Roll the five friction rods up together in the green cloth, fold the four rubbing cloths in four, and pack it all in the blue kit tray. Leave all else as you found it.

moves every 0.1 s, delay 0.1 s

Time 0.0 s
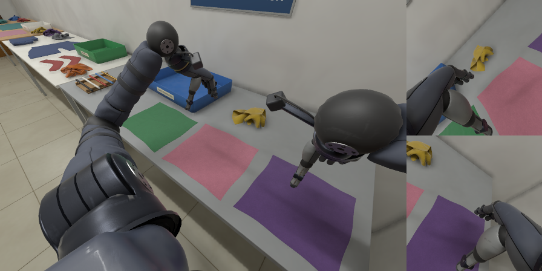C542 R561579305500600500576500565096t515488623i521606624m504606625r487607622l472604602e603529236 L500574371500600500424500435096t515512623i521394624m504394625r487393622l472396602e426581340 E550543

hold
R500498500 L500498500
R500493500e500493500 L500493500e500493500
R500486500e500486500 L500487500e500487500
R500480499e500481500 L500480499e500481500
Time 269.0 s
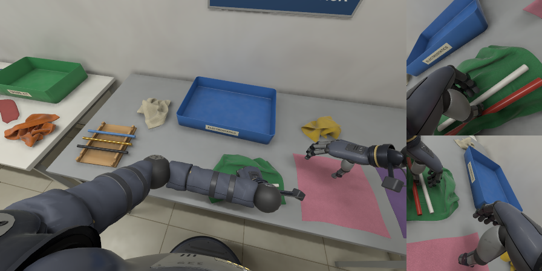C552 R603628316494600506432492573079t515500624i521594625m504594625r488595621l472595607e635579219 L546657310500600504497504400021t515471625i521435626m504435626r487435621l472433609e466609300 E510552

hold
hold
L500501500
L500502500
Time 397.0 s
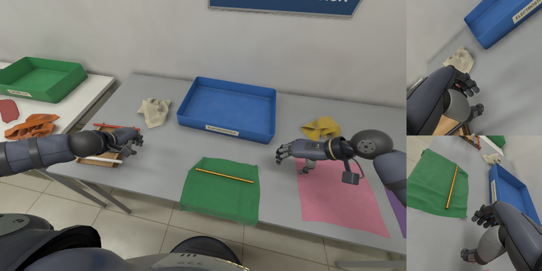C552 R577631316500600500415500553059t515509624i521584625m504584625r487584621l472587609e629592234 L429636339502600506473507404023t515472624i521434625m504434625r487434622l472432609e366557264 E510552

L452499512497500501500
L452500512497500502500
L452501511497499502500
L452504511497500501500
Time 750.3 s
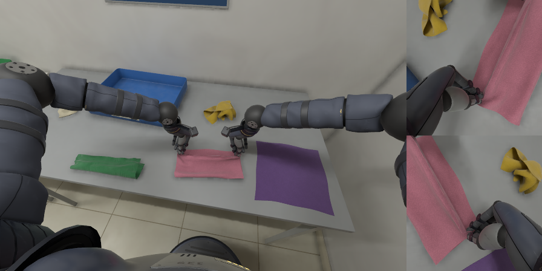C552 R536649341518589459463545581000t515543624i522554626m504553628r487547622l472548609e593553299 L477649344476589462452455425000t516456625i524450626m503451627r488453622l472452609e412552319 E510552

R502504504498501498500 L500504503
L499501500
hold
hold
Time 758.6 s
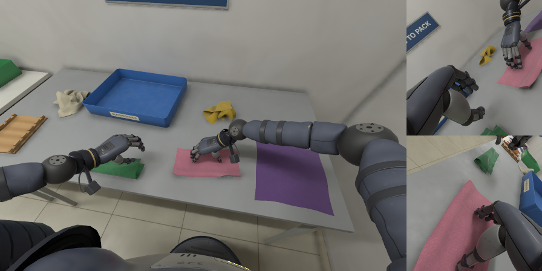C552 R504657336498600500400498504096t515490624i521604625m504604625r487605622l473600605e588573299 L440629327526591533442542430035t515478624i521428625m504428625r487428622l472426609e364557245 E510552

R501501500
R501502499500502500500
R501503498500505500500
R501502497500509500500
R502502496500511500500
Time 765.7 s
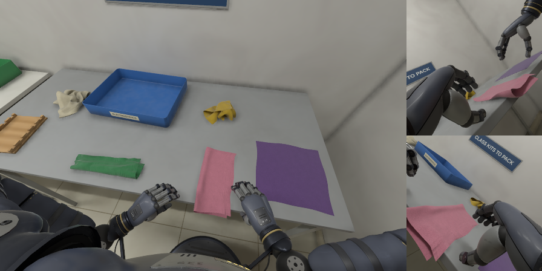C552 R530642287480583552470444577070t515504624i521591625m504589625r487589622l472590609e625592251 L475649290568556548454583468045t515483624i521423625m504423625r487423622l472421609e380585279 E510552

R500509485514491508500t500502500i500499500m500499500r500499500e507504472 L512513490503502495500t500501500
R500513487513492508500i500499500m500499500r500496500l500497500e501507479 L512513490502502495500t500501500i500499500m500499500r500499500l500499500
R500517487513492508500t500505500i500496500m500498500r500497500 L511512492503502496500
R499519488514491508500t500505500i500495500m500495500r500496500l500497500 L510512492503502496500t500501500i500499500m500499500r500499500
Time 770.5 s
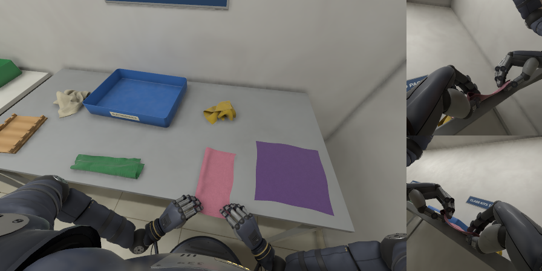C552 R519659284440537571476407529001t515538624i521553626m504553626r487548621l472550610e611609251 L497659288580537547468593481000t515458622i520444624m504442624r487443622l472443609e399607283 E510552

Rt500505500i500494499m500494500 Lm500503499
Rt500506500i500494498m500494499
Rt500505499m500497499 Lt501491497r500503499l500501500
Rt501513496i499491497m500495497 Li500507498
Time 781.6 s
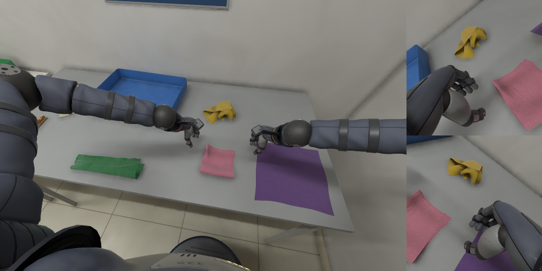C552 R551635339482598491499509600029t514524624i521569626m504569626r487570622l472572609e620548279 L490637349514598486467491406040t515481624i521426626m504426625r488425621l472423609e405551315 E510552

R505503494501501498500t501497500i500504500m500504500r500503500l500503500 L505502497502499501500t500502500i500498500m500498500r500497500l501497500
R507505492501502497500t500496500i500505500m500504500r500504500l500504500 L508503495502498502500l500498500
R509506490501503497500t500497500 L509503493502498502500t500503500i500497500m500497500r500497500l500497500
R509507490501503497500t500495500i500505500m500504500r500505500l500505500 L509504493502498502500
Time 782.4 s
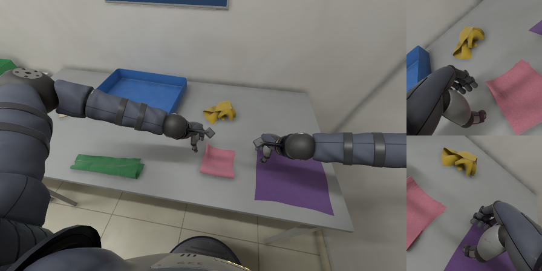C552 R557640332489599496506505600047t515516624i521578626m504578626r487579622l472581610e623553275 L496640345509599492472495404050t514485624i521421626m504420626r488420621l472418610e412556319 E510552

R507509491502503497500t500497500i500503500m500502500r500502500l500502500 L510508493503497502500t500503500i500497500m500497500r500497500l500497500
R506510492502503496500t500493500i500507500m500507500r500507500l501505500e499505501 L509508493503497502500t500503500
R506510492501503496500t500497500i500503500m500503500r500503500e499505501 L509508493503497502500t500504500i500497500m500497500r500497500l500498500e515508505
R505510493501503497500t500492500i500508500m500508500r500508499l500506499e500508500 L509509494503498502500l500498500e517506505
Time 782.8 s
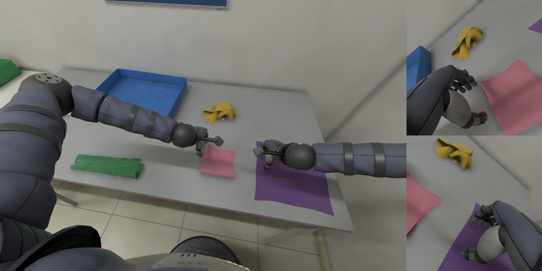C552 R560644329494600499511502599059t515510624i521584626m504584626r487585622l472587610e624555274 L500643343507600497476498403057t515489624i521417626m504417626r488417621l472414610e419560322 E510552

R504511493502503497500t500496500i500503500m500503500r500503499l500503499 L509510494502498502500t500503500i500497500m500497500r500497500l500498500
R504512493t500493500i500507500m500507500r500507500l500506498 L509510494501498502500
R504512494500501498500i500504500r500504500 L508510495501498502500t500502500i500498500m500498500r500498500l500498500
R504512495500501498500t500494500i500506500m500506500r500506500l500505498 L508512495501498502500
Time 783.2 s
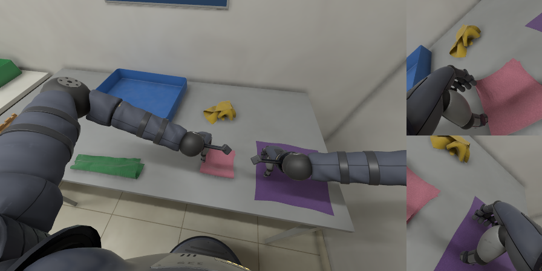C552 R562649326498600501514500599073t515503625i522591626m504591626r487592622l473593608e624560274 L504647340504600500479500402063t515492625i521414626m504414626r488414621l472412609e425564323 E510552

R503512496500501499500t500495500i499504500m500504500r500504500l500504498 L507512495501498502500t500502500i500498500m500498500r500498500
R502512496500501499500t500495500i499505500m501505500r500505500l500504498 L506512496501498501500l500498499
R502512497500501499500t500496500i500504500m501504500r500504500l500504498 L506512496500498501500
R501509498500501499500l499504498 L505510497500499501500t500501500
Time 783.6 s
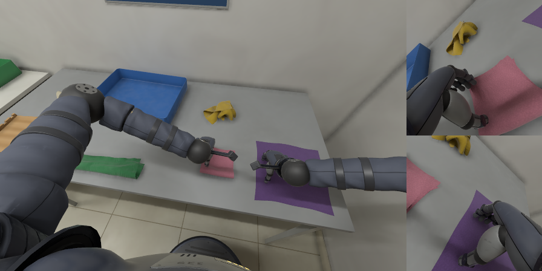C552 R564655324500600501516499599086t515496625i521598626m504597626r487598622l473596606e623563274 L507653338501600501482501402066t515494625i521412626m504412626r488412621l473412610e431569323 E510552

R501505499 L503506498
R500503499
L500501500
hold
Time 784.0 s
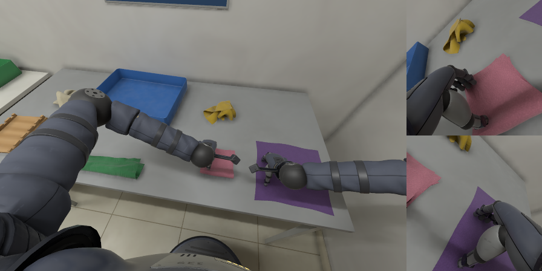C552 R564657324501600501516499599090t514494625i521599626m504599626r487599622l473597606e623565274 L508655338501600501482501402067t515494625i521412626m504412626r488411621l473413610e432570323 E510552

hold
hold
L500501500
R500500500 L499502500
R500501500 L499502500
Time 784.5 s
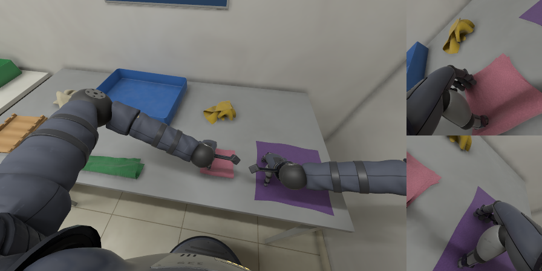C552 R564657324501600501516499599090t514494625i521599626m504599626r487599622l473597606e623564274 L508656338501600501482501402067t515494625i521412626m504412626r488411621l473413610e432571323 E510552

L500502500
L500503500
R499500500 L499503500
R496501500 L492502504m500499500
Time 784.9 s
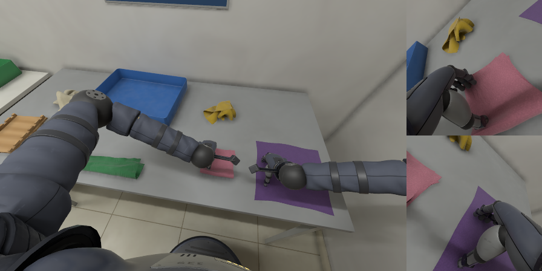C552 R564657324501600501516499599090t514494625i521599626m504599626r487599622l473597606e623565274 L508657338501600501482501402067t515494625i521412626m504412625r488411621l473413610e432571323 E510552

R492501499 L485502508
R489501499 L480501511
R487501499 L478501512
R487501499t501500500 L478501512
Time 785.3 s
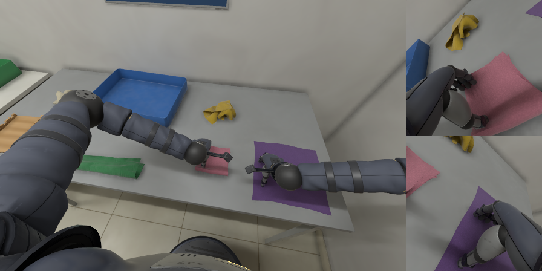C552 R560657323501600501516499599090t514494625i521599626m504599626r487599622l473597606e621566276 L500657342501600501483501402067t515494625i521412626m504412625r488411621l473413610e425570322 E510552

R488502498 L477502512m500499500
R487502498m499500500 L475502512500499501500
R486502498500500500500 L473502513m500498500
R484502499 L472502513500500500500
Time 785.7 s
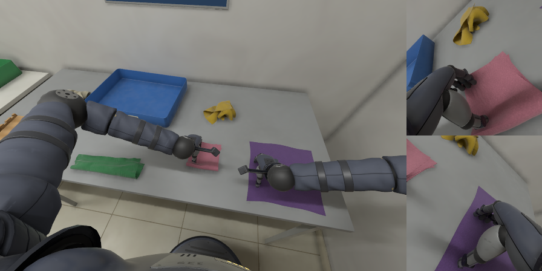C552 R554658323501600501516499599090t514494624i521599626m503599625r487599622l473597606e617569280 L490657347500600501483501401067t515494625i521412626m504412625r488411621l473413610e416568319 E510552

R484502499m500500499 L471502513
R484502499t502500500 L470502513i500499499
R485502499m501501500 L469502512t500501499
R484502499i500500499m501500500 L468502511
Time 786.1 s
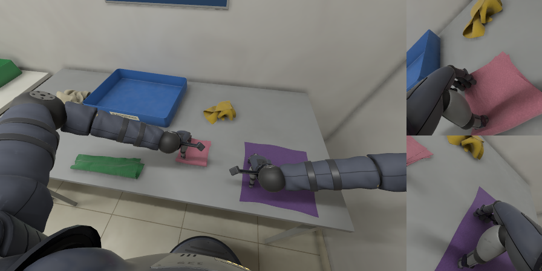C552 R548658322501600501516499599090t514494624i521599626m504599625r487599622l473597606e613571283 L477657353500600501483501401068t515494624i521412625m504411625r488411621l473413610e405566315 E510552

R483502498t502501500 L467502511
R482502498500499500500 L465502510t499501500
R482502499m500500501 L465502510i500500501
R483502499 L465502510
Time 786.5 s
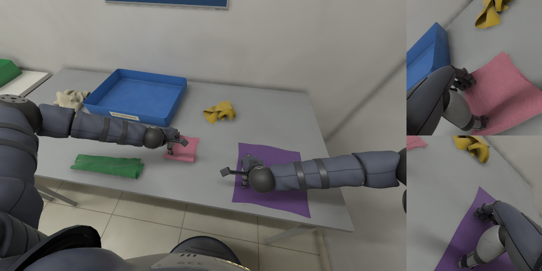C552 R540658322501600501515499599090t515494624i521599625m504600625r487599622l473597606e608574286 L463657357500600501483501401068t515494624i521411625m504411625r488411621l473413610e396564308 E510552

R482502498 L464502510m500500501
R482502498 L463502509t499502501
R482502498 L462502509
R482503498m501498500 L462502509
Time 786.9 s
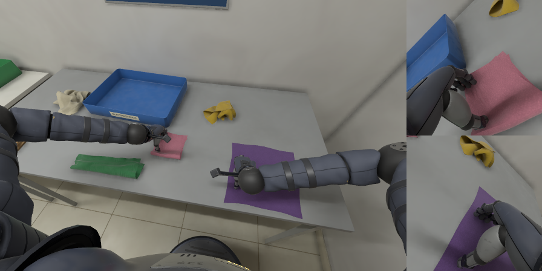C552 R533658321501600501515499599090t515494624i521599625m504600625r487599622l473597606e603577290 L447657361500600501483501402068t515495625i521412626m504412625r488411621l473413610e387562301 E510552

R481503499 L463503509m499499500
R481502499 L463502509t500497500i500501500m499501500r500505500l500502499
R482502498t501501501 L462502508t501490500i499505500m500503500
R482503498 L462502508t501484499i499508500m500505500
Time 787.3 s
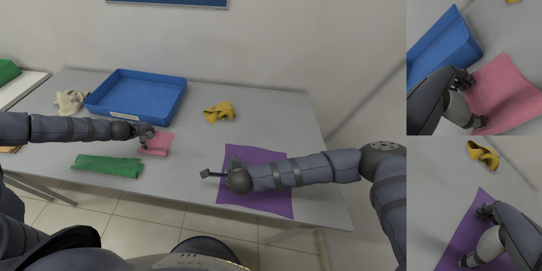C552 R525658320501600501515499599090t515494624i521599625m504599625r487599622l472597606e596580292 L432657364500600501483501402063t515492625i521413626m504413625r488415621l473415609e382560295 E510552

R482503498500499500500 L463502508i500508500m500505500r500504500l499502500
R482502499 L464503508i500506500m500506500r500507500l499506500
R482502499 L464502508500499500500i500506499m500507499r500509500l500509500
R483503499 L464502507t499500500m500506500r500508500l500508500
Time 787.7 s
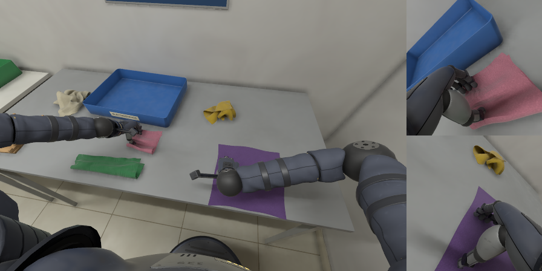C552 R517658319501600501514499599090t514494625i521599625m504599625r487599622l472598606e590583295 L416657367501600501483501401042t516479624i521422625m504421625r488423621l472421609e379558291 E510552

R483503498 L465502507i500503500m500504500r500506500l500506500
R483502498 L466502507r500504500l500504500
R484502499t503502500m499500500 L467502507i500501500m500502500r500503500l500503500
R484503499m499500501 L467502507499499501500i500501500r500503500l500502500
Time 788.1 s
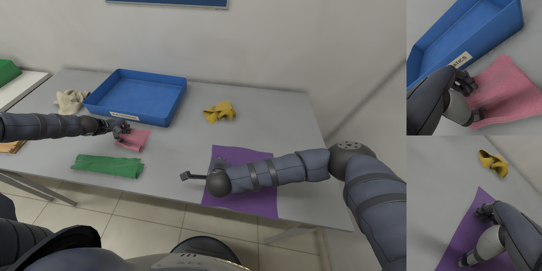C552 R510658318501600501514499599090t515494625i521599625m504599625r487599622l472598606e584586296 L402657370501600501483502401039t516480624i521425625m504426625r488429621l472428609e379554292 E510552

R484503499 L465502508500501503500
R485502499 L468502508500498501500l500501500
R486502499t501500500e487505503 L472502506499498499500m500501500r500501500l500501500e501502501
R486503499m501500500 L472502506
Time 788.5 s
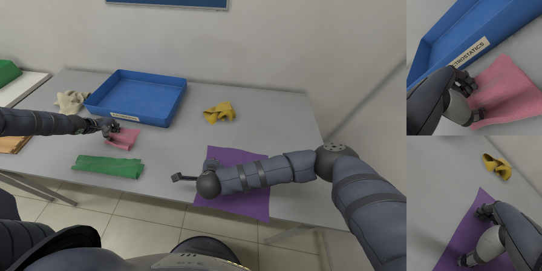C552 R504659318501600501515499599089t517495624i521599625m503599626r487599622l472598606e577589296 L389659372498600503487503401038t516480624i521426625m504427625r488431621l472429609e381553294 E510552

R487503498t499499500e489507503 L472502506498501498500
R487502500 L467502503t499500500
R485502501500499500500m501499500 L468503506
R488502499 L476503505
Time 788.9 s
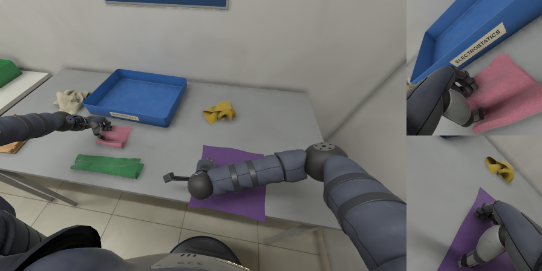C552 R498658317501600501514498599090t515494624i521599625m504600625r487599622l472598606e573589297 L378657374500600501486501401038t516480624i521426625m504428624r488432621l472429609e377563286 E510552

R491502499 L482503502
L490503501m500500501
hold
L500503501l500501500
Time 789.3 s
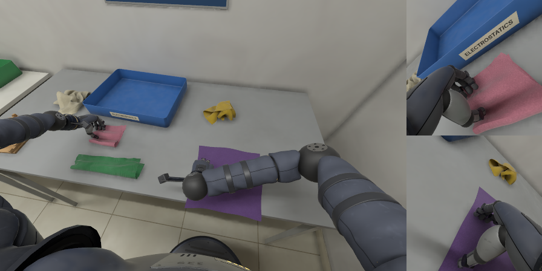C552 R496658317501600501514498599090t514494624i521599625m504599625r487599622l472598606e570590298 L372657375500600502486502401038t516480624i521426625m504428625r488432621l472429609e376566286 E510552

hold
Li500501500
R499502500 Lt499501500i500499500m500499500r500498500l500498500
R499502499t502500500 Lt499503500i500497500m500496500r500493500l500493500
Lt500506500i500493500m500492500r500488500l501490500
R500502498 Lt500504501i500496501m500494501r500492500l500492500
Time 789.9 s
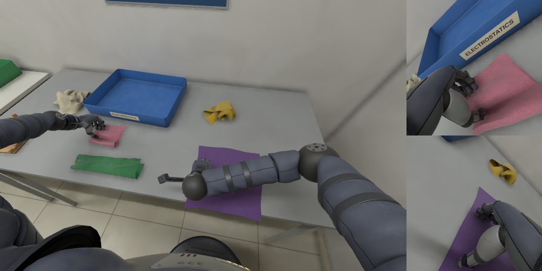C552 R495658316501600501514498599090t515494624i521599625m504600625r487599622l472598606e570590298 L372657375500600502486502401040t515481624i521425625m504426625r488427621l472425609e376565286 E510552

R500502498 Lt500509501i500491501m500490501r500491500l500491500
R500502498m500498499 Lt500507500i500494500r500496500l500495500
Lt500512500i500489500m499488500r500493500l500493500
R500502499m500499500 Lt500508500i500494500m499493500r500498500l500497500
